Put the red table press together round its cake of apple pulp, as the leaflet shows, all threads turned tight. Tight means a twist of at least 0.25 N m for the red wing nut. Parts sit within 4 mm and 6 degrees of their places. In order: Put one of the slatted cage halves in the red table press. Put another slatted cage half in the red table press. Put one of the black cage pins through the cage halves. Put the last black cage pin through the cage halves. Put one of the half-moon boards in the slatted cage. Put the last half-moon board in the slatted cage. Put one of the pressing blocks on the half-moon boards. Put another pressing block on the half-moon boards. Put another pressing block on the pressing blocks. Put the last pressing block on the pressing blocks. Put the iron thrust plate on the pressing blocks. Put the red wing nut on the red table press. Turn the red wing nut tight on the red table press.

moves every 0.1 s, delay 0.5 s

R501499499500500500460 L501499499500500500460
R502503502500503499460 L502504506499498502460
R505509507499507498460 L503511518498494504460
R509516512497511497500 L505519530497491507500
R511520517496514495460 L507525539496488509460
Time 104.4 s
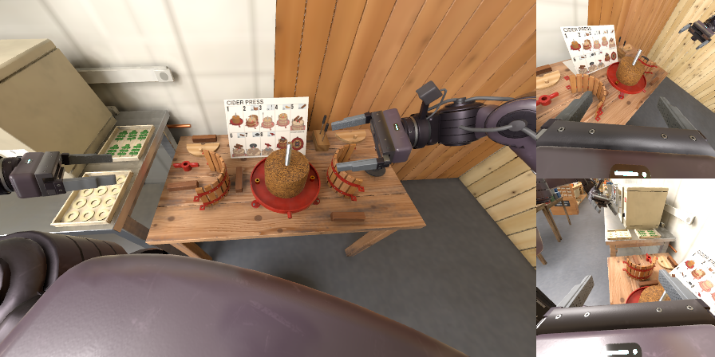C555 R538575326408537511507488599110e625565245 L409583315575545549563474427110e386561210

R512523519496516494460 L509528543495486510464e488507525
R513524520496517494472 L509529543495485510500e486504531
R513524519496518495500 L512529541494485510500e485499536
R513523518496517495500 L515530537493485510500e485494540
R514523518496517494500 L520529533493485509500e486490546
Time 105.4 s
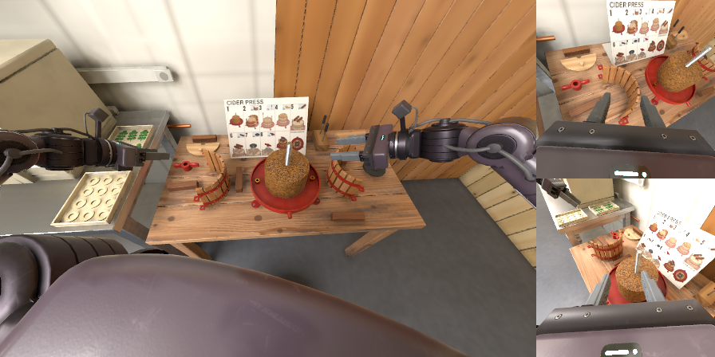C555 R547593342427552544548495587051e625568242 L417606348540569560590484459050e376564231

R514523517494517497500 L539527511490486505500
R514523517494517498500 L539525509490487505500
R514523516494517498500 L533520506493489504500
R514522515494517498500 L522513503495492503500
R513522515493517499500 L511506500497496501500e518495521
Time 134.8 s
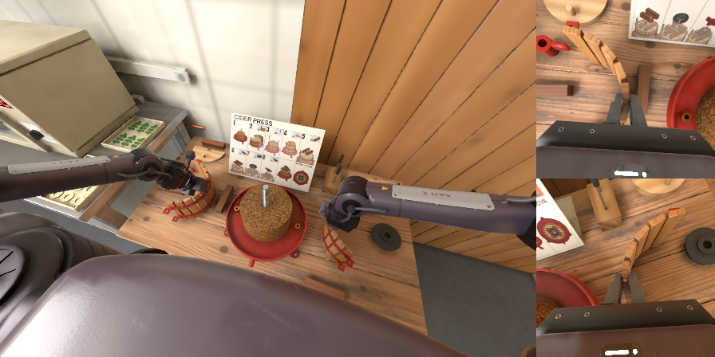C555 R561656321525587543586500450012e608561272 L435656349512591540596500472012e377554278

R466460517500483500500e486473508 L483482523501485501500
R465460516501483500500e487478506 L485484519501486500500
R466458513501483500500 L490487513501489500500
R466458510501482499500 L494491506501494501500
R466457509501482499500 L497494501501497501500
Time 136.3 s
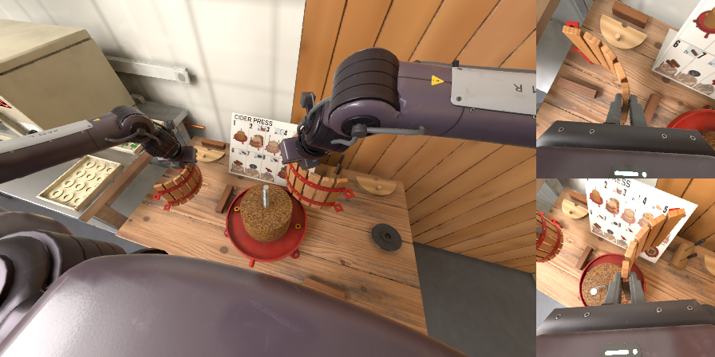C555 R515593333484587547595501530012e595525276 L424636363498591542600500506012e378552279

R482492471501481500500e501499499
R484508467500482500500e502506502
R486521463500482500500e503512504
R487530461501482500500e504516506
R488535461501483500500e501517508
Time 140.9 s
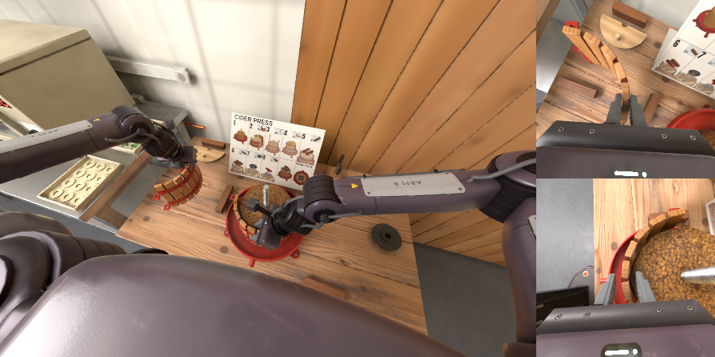C555 R489641297452587513526500596032e594556283 L424636363498591542600500506012e378552279

R537495526499516498500
R540499528499518497500
R540499528499518497500
R540499527499518497500
R540499527499518497500
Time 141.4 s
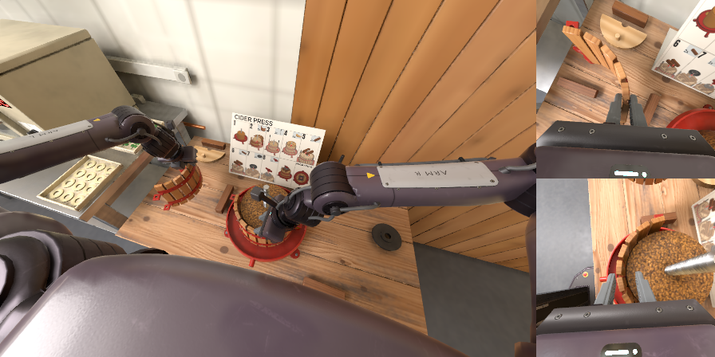C555 R494631301455588516533499594032e597548281 L424636363498591542600500506012e379552279

R540501527499517497500
R541503527498517497500e506497494
R541506527498518497500e503499497
R540509526498518498500e501501499
R540511525498518498500
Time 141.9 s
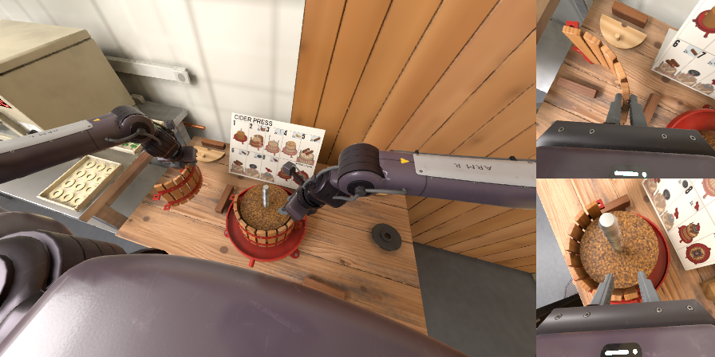C555 R515630316466590527562499578040e606546274 L424636363498591542600500506012e378552279

R540510526498518498500
R538511525498517498500
R535510522498516498500
R527507515498512498500
R516504509499507499500
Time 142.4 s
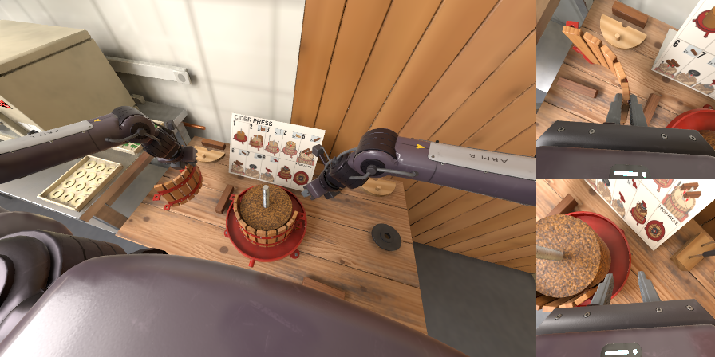C555 R537633332481593533585499553040e610545270 L424636363498591542600500506012e378552279

R507501504
hold
R501499498
hold
B501500500
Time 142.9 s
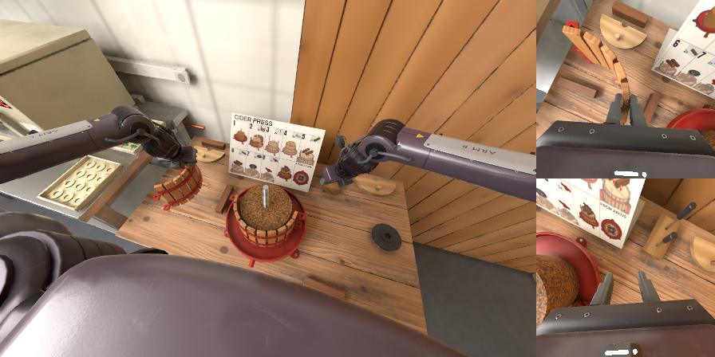C555 R556639345494595532597497525040e608548272 L424636363498591542600500506012e378552279

B507497500
R501499499500501500500 B517491500
B528485500
B535481500
B538480500
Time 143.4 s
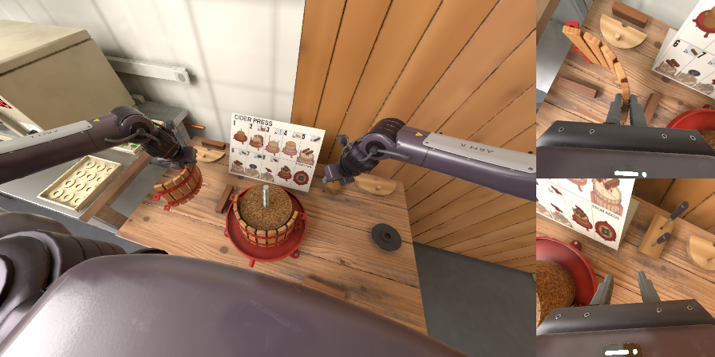C555 R558639347495595532597497523040e608548272 L424636363498591542600500506012e378552279

B535481500
B527485501
B516492501
hold
hold
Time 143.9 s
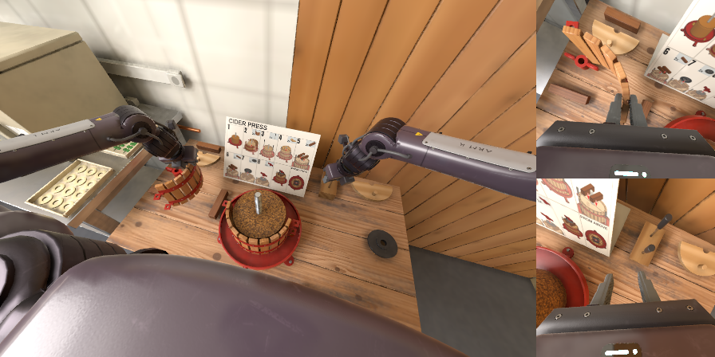C555 R559639347496595532597497522040e609548273 L425636364498591542600500506012e379552281

hold
hold
hold
hold
hold
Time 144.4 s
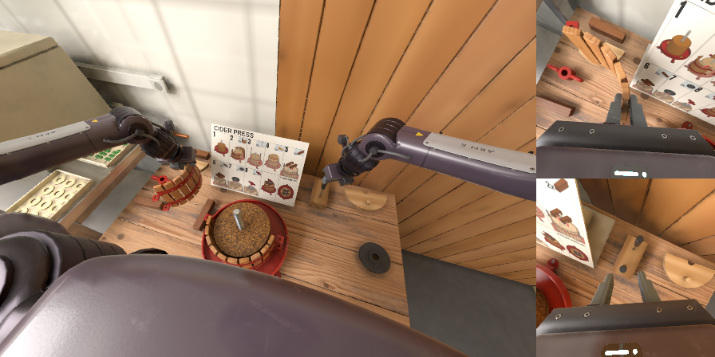C555 R557639345495595532597497522040e607548271 L423636362498591542600500506012e376552277

hold
hold
hold
R501500498 L510488502500496501500
R502500497 L521477506500491501500
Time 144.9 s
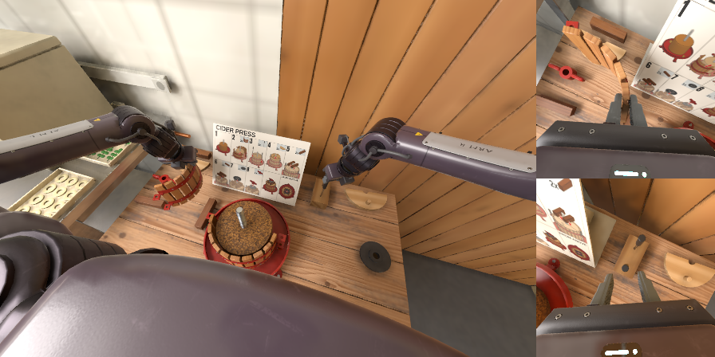C555 R558639347496595532597497522040e608548272 L424636363498591542600500506012e378552279

L531468510501487501500
R502500498 L536464511501485501500
L539464510501483501500
L540467508501482500500e542473545
L540472504501482500500e546465539
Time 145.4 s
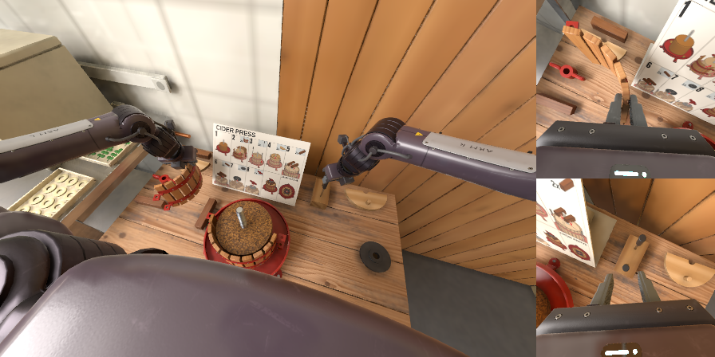C555 R558639347496595532597497522040e609548272 L425635363497591542600500509012e379552281

L538474501501482501500e550460532
L537475496500481501500e555456525
L536476493501481501500e556456516
L536480488501482501500e556462510
L535484483500482501500e554470506
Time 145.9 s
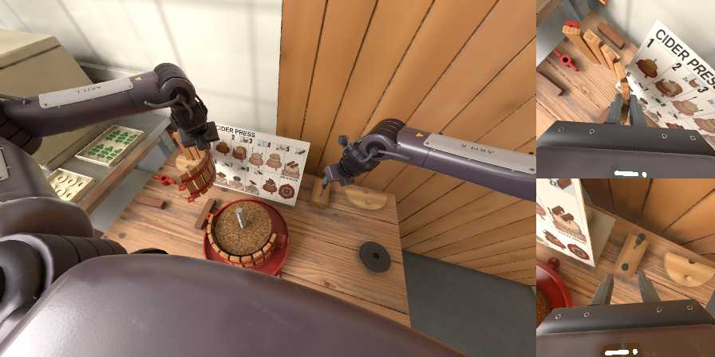C555 R558639346496595532597497522040e608548271 L444618369484591538592500538012e394543303

L534489478500482501500e552476503
L533495475500482501500e551482500
L533502473500482501500e551486497
L532510473500482500500e551490495
L527524476500485501500e547499498
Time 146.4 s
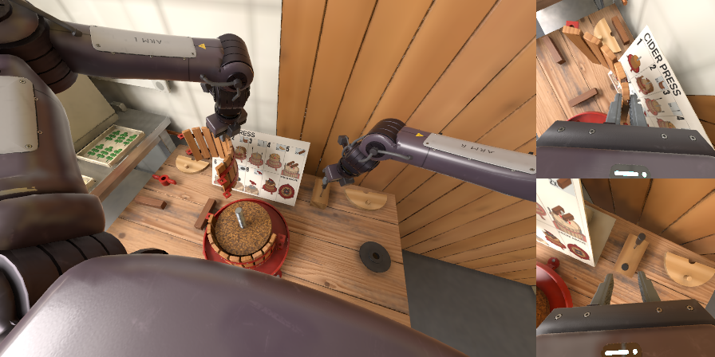C555 R558639346496595532597497522040e608548272 L464606367471591531573500568012e422521314

L520538480500488501500e538514505
L514546482500491500500e528526511
L509546483499494500500e520530512
L502535479499496500500e511523509
L497522473e503514506
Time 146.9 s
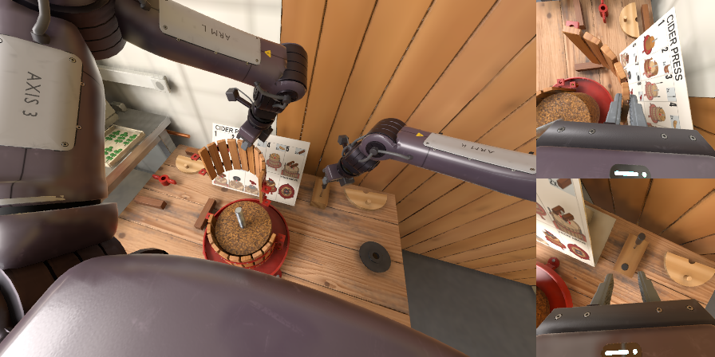C555 R557639346496595532597497522040e608548272 L482606355462591519544500590012e448510314

L494512474e499507503
L494506479499500501500e499504502
L496501488e500503501
Le500501500
hold
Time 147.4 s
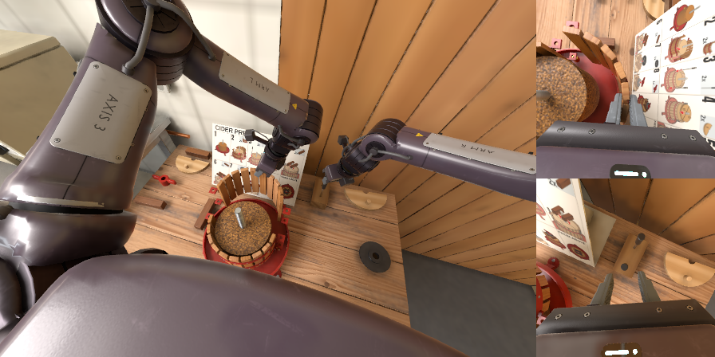C555 R557639346496595532597497522040e608548271 L490629344459590513529500596012e461521318

hold
hold
L499498498499500500500
R499499498
R498499498
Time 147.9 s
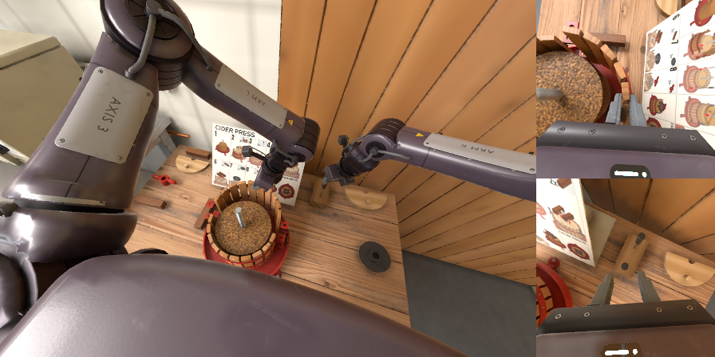C555 R557639346496595532597497522040e608548272 L488634336459590512529500596012e460523319

hold
R499499499
hold
hold
R499511503 L499506498
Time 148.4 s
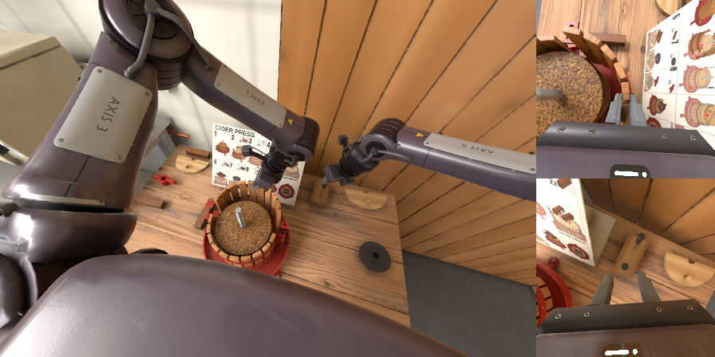C555 R557639346496595532597497522040e608548272 L488633336459590512529500596012e460523319

R498523508 L499514498500501500500
R498528510 L499516497
R498525509 L498513494499501500500
R499519505 L497507490
R499513502500500499460 L496501487
R499506500 L496497487e499498500
